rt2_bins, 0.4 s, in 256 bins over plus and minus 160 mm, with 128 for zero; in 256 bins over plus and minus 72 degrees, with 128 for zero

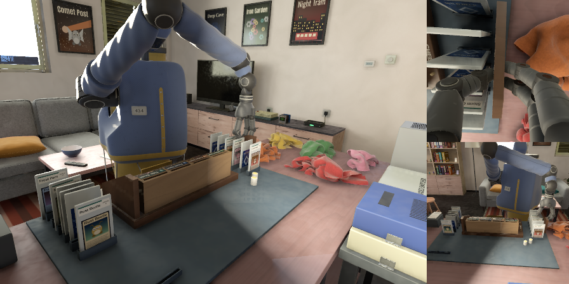R 377 377 122, 0 0 -100, -41 91 0, 9, tips 0 -15 175, 15 16 177, -15 16 177. Base. Camera 1341 -219 436, -87 40 -28, 41 91 4

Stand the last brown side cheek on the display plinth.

0 129 125 206 128 128 128 255 128 128 128 128 128 128 128 128 128 128 128 128
